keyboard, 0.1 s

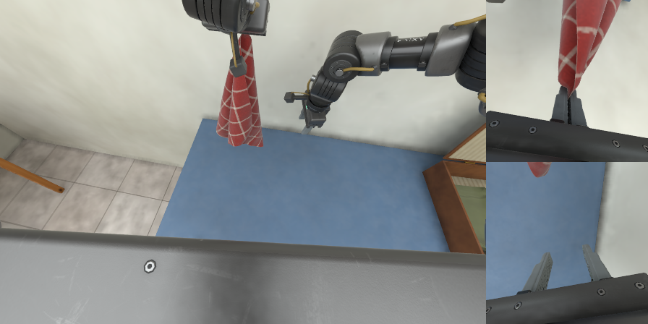R 218 540 469, -1 98 21, -5 -21 98, 50. L 3 225 472, 16 58 80, -98 0 19, 2. Base. Head 3 60. Camera 856, 0 87 50, 100 0 0

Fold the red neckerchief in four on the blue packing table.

L> x2
